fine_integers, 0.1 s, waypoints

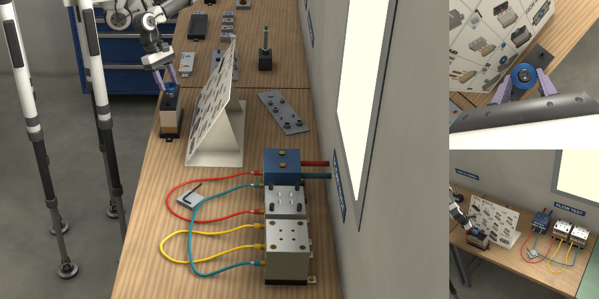R 329 -387 172, 20 -37 -91, -87 -50 1, 50. Base. Camera -67 -2181 1230, 25 76 -59, 95 -32 -1
32893,-38734,17151,24817,-14375,5435,5014,0,0,0

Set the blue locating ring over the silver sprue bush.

32919,-38747,16247,24843,-14342,5422,4015,10,19,0
